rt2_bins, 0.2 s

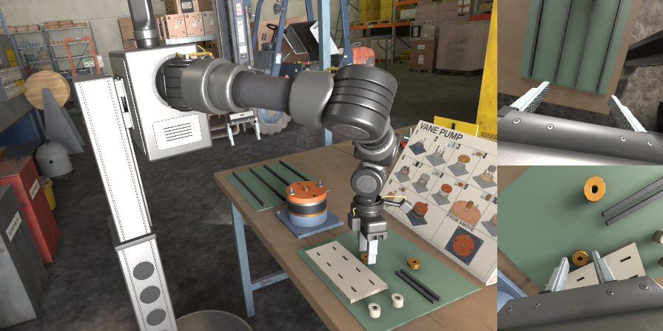R 390 -479 28, 0 0 -100, -38 -92 0, 44. L 428 264 148, -2 -25 -97, -100 9 0, 110. Base. Camera -148 -1005 575, 39 85 -37, 89 -45 -11

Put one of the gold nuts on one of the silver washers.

0 128 128 121 128 128 128 154 128 128 128 128 128 128 0 128 128 128
